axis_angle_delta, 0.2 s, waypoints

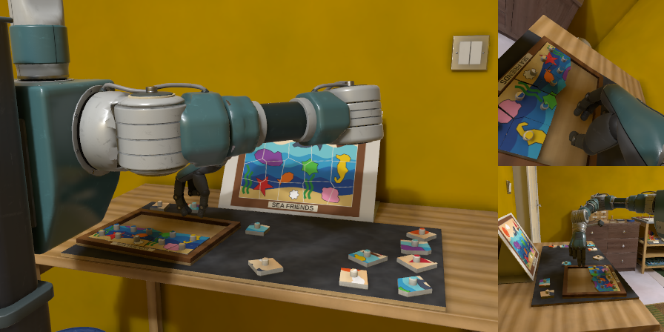R 473 -27 70, -1 -1 -100, 23 97 -1, 25, tips 15 26 125, 24 67 126, 7 67 125, -10 40 66, -22 39 59. Base. Camera -539 -505 432, 92 31 -23, 31 -95 -2

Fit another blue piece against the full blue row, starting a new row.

position: 14.8 6.5 -0.6; rotation: 0.00 -0.02 1.00 18.1; gripper: 2.6; thumb: 0.0 0.0 0.0; index: 0.0 0.0 0.0; middle: 0.0 0.0 0.0; ring: 0.0 0.0 0.0; little: 0.0 0.0 0.0
base: 0.0 0.0 0.0
